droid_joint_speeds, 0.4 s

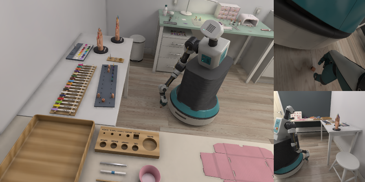R joints 12 12 63 54 -47 -122, 237 -267 59, 10 -20 -98, 9 98 -19, 19, tips 15 23 124, 15 71 125, 6 43 74, -10 40 66, -22 39 60. Torso joints 13. Base. Camera 1566 398 1516, -58 -47 -66, -68 73 8

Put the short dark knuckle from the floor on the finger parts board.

[0.11, 0.00, -0.20, 0.08, 0.03, -0.13, 0.85, 0.002, 0.012, -0.001, 0.003, -0.011, -0.002, 0.000, 0.000, -0.003, 0.000, 0.000, 0.000, 0.000, 0.000, -0.002, 0.000, 0.000, 0.000, 0.000]
